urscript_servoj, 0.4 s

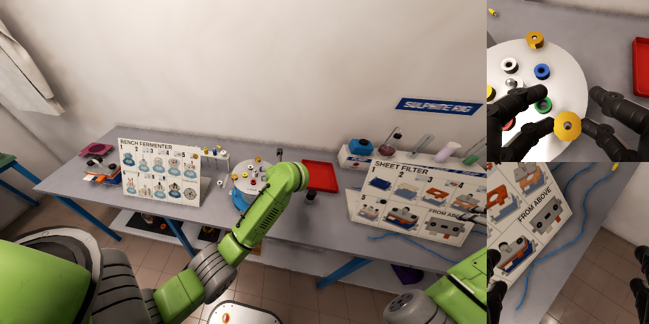R joints 49 -4 78 64 131 128 -131, 424 -613 1119, 33 -47 -82, -82 -57 0, 126, tips 18 -74 147, 18 74 147, -18 74 147, -18 -74 147. L joints -36 -6 65 68 113 113 -91, 585 -12 1051, 67 13 -73, 19 -98 0, 40, tips 19 28 147, 18 -28 147, -18 -19 146, -18 20 146. Torso joints 722. Base. Camera 113 15 1572, 69 15 -70, 21 -98 0
servoj([0.8500, -0.0708, 1.3528, 1.1107, 2.2796, 2.2339, -2.2898]) # right
rq_move(0) # right
set_thumb([0.018, -0.074, 0.147]) # right
set_index([0.018, 0.074, 0.147]) # right
set_middle([-0.018, 0.074, 0.147]) # right
set_ring([-0.018, -0.074, 0.147]) # right
servoj([-0.6215, -0.1109, 1.1299, 1.1838, 1.9738, 1.9794, -1.5957]) # left
rq_move(174) # left
set_thumb([0.019, 0.028, 0.147]) # left
set_index([0.018, -0.028, 0.147]) # left
set_middle([-0.018, -0.019, 0.146]) # left
set_ring([-0.018, 0.020, 0.146]) # left
set_torso([0.722])
set_base([0.000, 0.000, 0.0000])

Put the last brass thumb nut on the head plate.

servoj([-0.6223, -0.1193, 1.1031, 1.1931, 1.9910, 1.9474, -1.5660]) # left
set_middle([-0.018, -0.003, 0.140]) # left
set_ring([-0.018, 0.003, 0.141]) # left
